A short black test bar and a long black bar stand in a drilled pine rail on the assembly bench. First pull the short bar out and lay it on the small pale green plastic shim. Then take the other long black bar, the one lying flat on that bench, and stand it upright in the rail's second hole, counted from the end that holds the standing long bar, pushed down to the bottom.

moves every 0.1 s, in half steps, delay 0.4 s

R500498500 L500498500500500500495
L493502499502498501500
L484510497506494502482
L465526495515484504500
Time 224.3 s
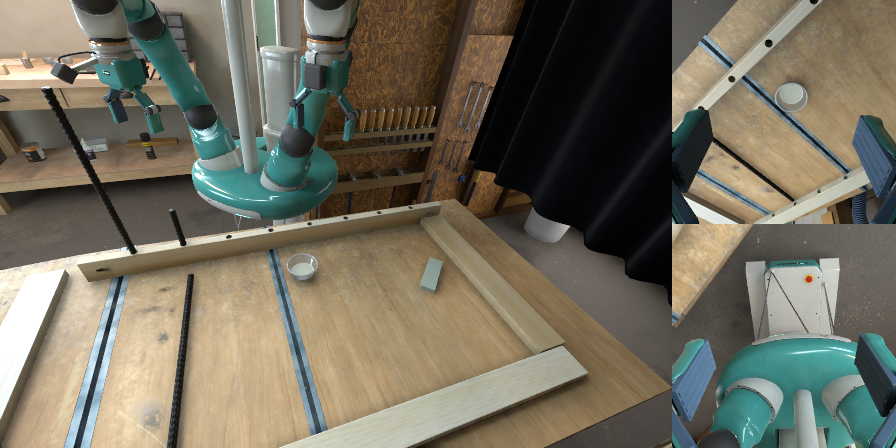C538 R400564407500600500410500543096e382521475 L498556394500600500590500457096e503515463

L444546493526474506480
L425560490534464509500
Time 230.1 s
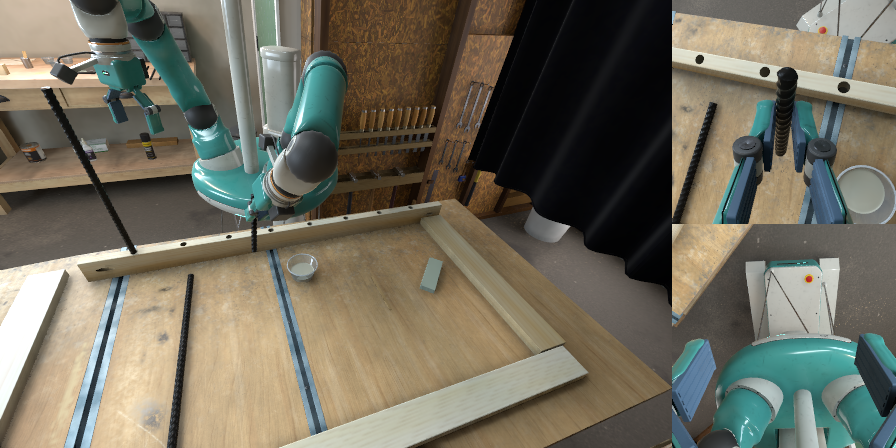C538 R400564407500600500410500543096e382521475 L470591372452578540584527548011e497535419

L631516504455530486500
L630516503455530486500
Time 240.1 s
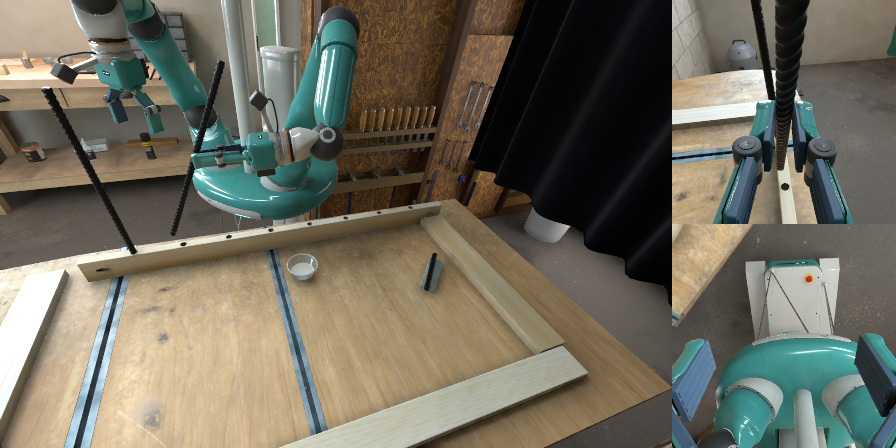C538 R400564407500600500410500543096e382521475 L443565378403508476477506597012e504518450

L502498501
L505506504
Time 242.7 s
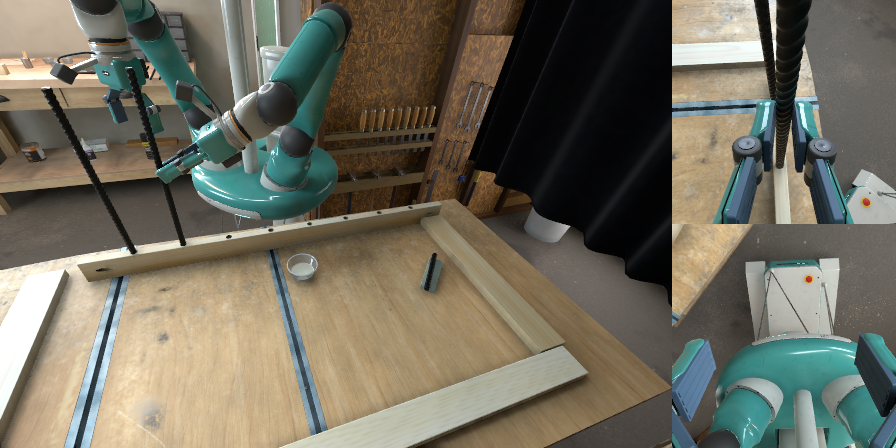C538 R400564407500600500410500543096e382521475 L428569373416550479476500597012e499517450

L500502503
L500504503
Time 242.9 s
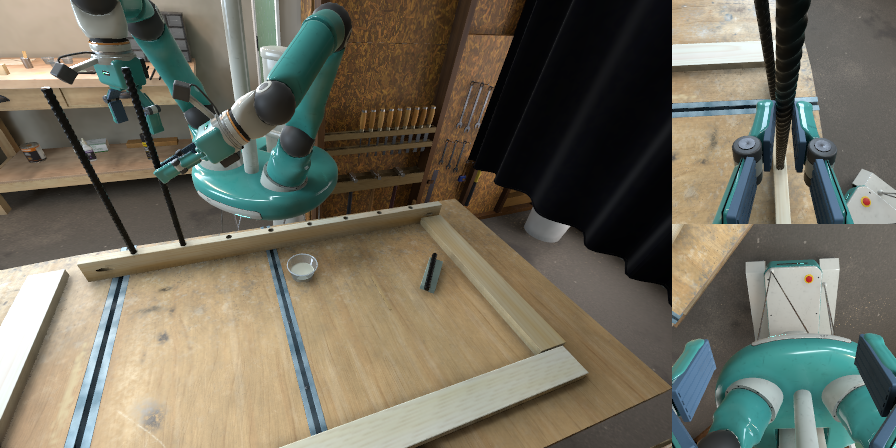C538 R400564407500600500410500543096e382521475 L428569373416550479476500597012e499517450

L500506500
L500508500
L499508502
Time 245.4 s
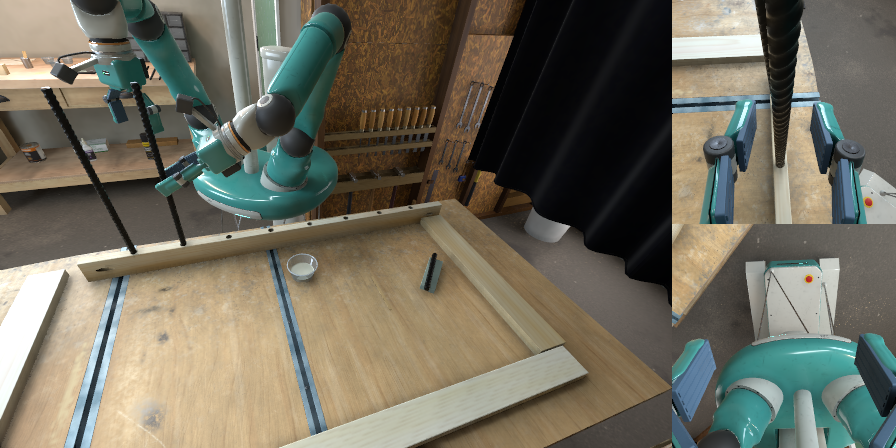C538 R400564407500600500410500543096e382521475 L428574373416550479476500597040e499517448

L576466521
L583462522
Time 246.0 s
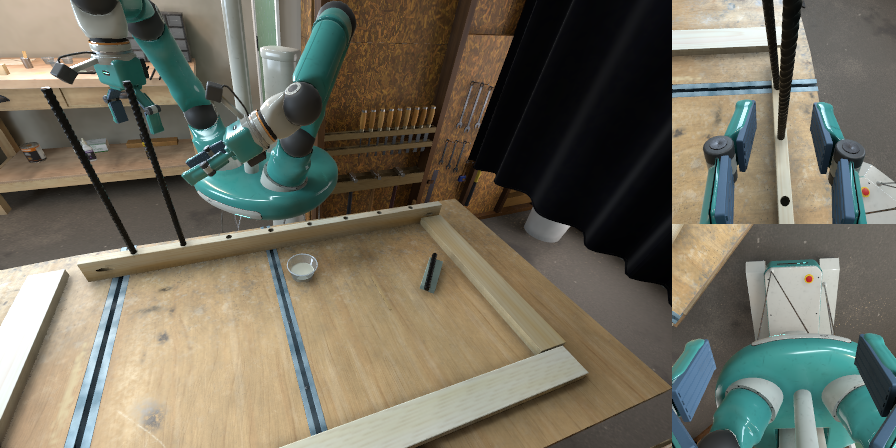C538 R400564407500600500410500543096e382521475 L442569377416549479476500597040e502516455

hold
hold
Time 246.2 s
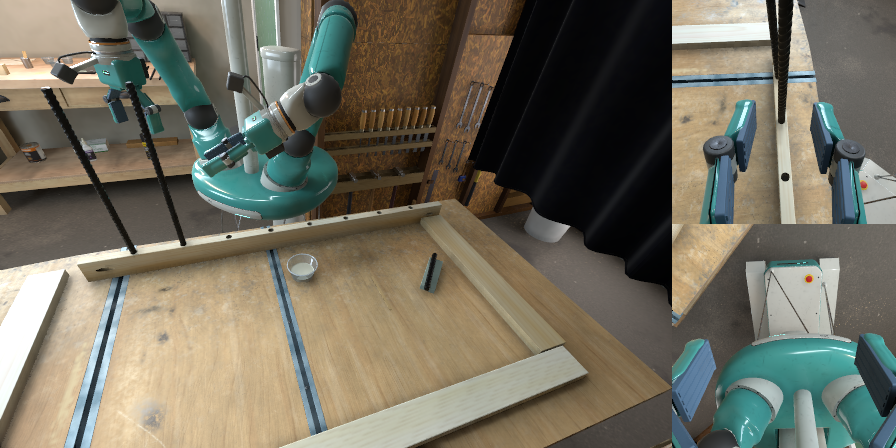C538 R400564407500600500410500543096e382521475 L449566378416549478475500597040e503515459

L500498500
hold
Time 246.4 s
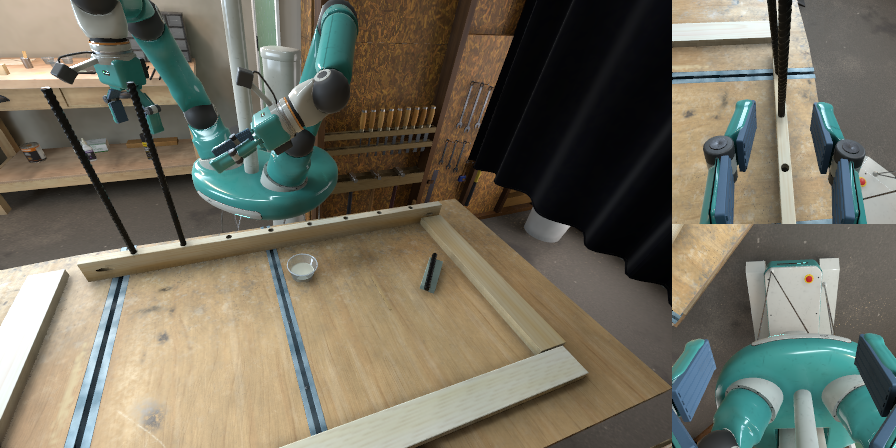C538 R400564407500600500410500543096e382521475 L452564379416549479476500597040e503515460

hold
L500498500
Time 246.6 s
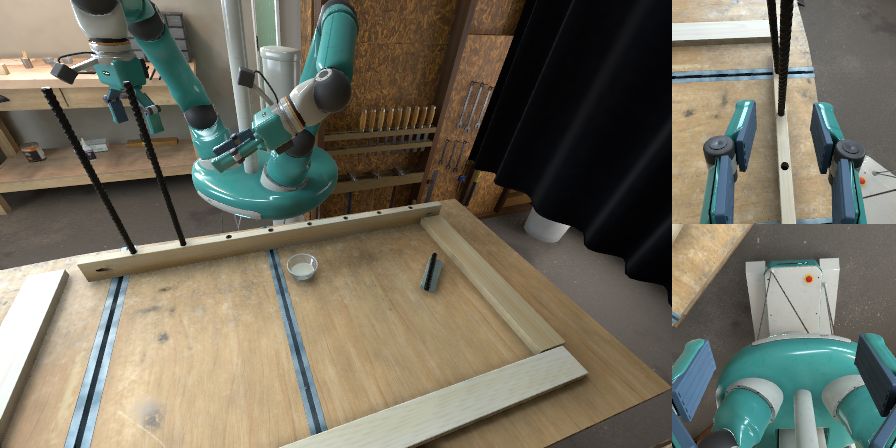C538 R400564407500600500410500543096e382521475 L452564379416550479476500597040e503515461

hold
hold
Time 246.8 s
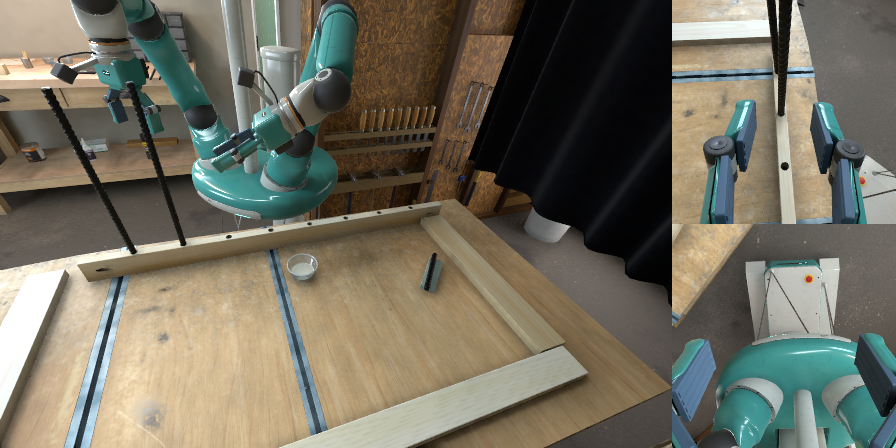C538 R400564407500600500410500543096e382521475 L452564379416550479476500597040e503515461

L500498500
hold
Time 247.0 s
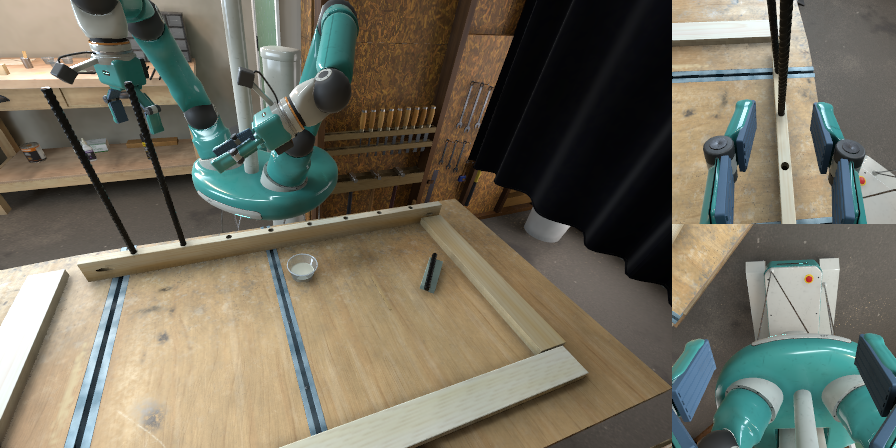C538 R400564407500600500410500543096e382521475 L452564379416550479476500597040e503515461

hold
hold
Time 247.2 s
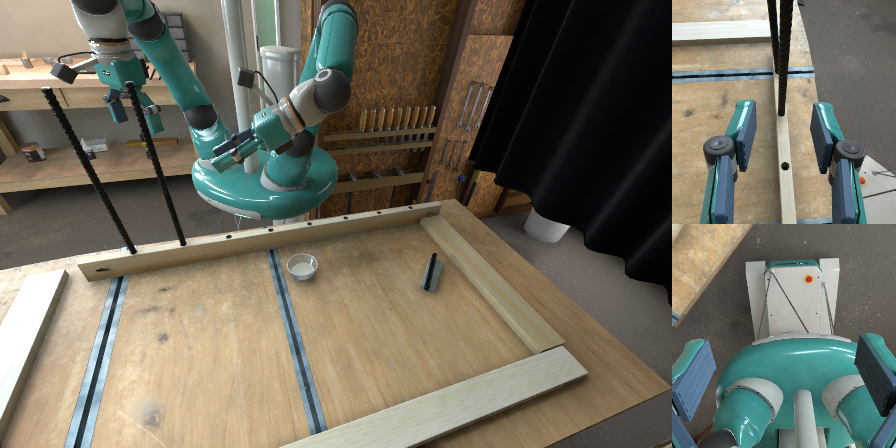C538 R400564407500600500410500543096e382521475 L452564379416550479476500597040e503515460

hold
hold
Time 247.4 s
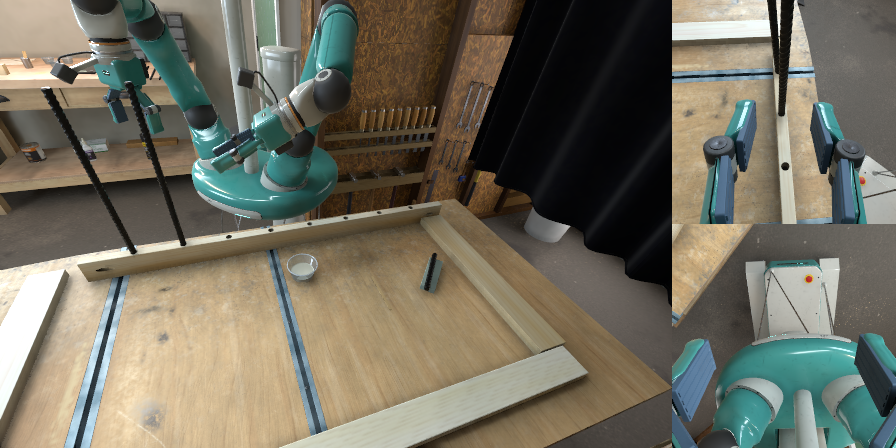C538 R400564407500600500410500543096e382521475 L452564379416550479476500597040e503515460

hold
hold
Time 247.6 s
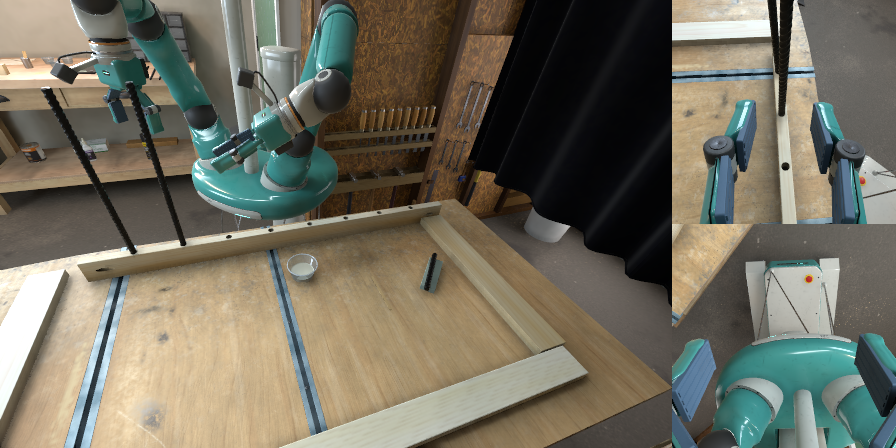C538 R400564407500600500410500543096e382521475 L452564379416550479476500597040e503515460

hold
hold
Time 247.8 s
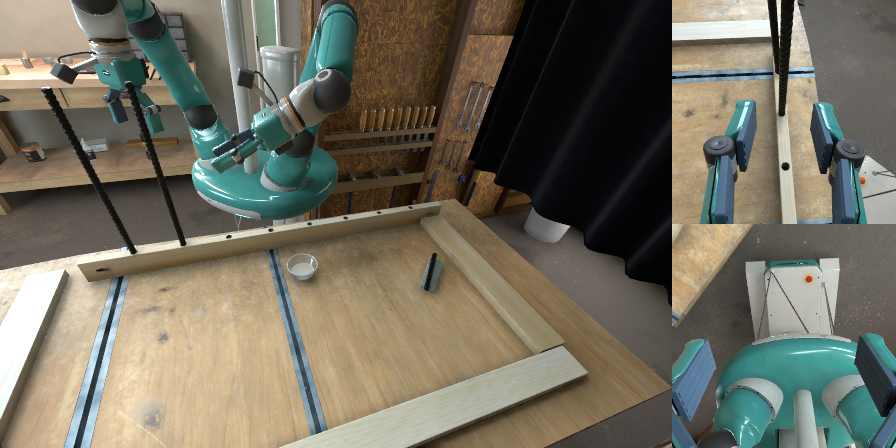C538 R400564407500600500410500543096e382521475 L452564379416550479476500597040e503515460

hold
hold
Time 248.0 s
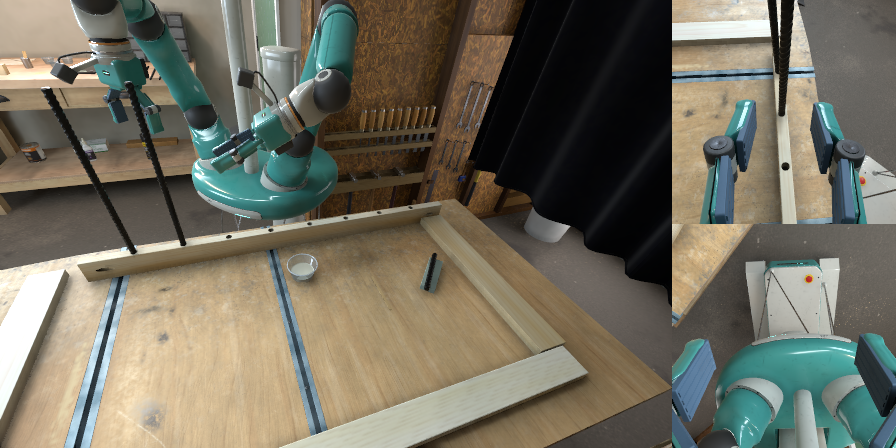C538 R400564407500600500410500543096e382521475 L452564379416550479476500597040e503515460

hold
hold
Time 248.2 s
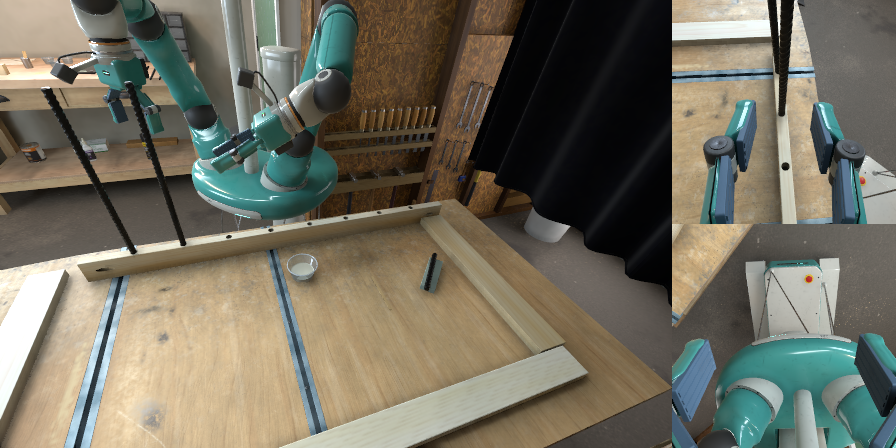C538 R400564407500600500410500543096e382521475 L452564379416550479476500597040e503515460

hold
hold
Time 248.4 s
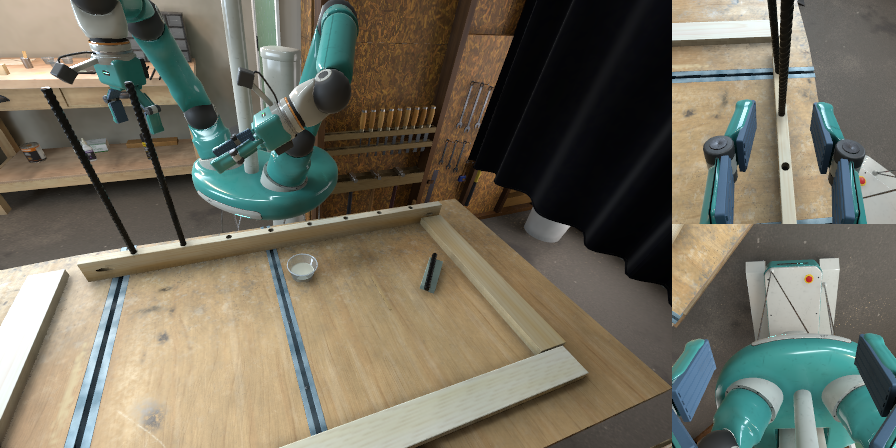C538 R400564407500600500410500543096e382521475 L452564379416550479476500597040e503515460

hold
hold
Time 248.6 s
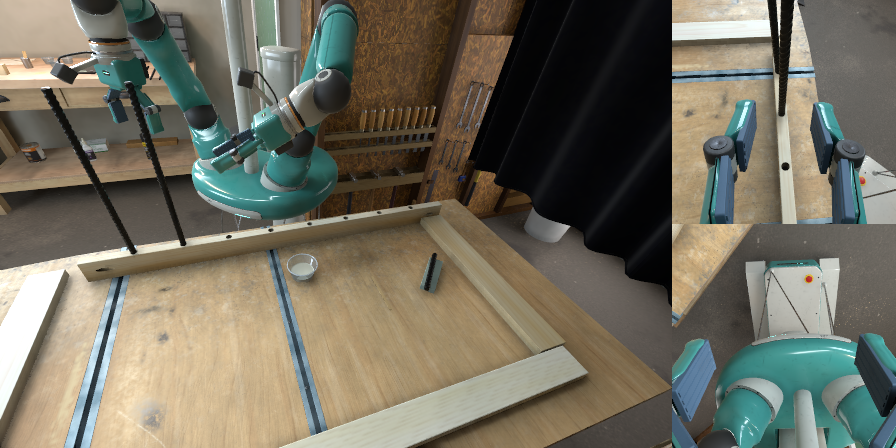C538 R400564407500600500410500543096e382521475 L452564379416550479476500597040e503515460

hold
hold
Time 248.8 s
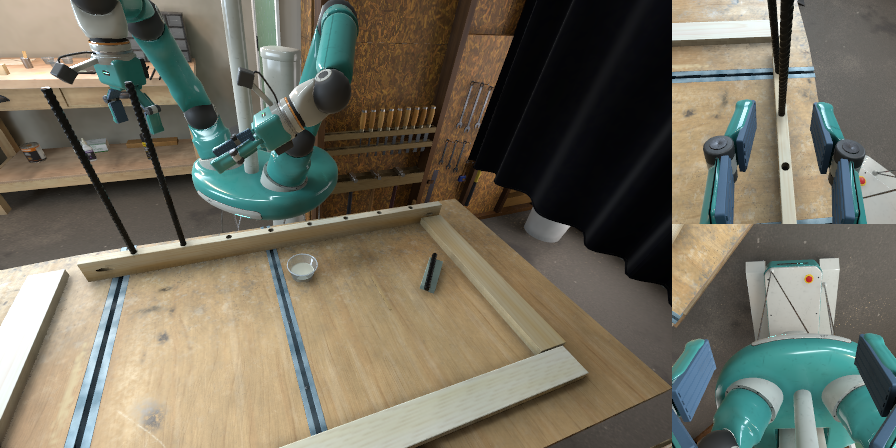C538 R400564407500600500410500543096e382521475 L452564379416550479476500597040e503515460

done
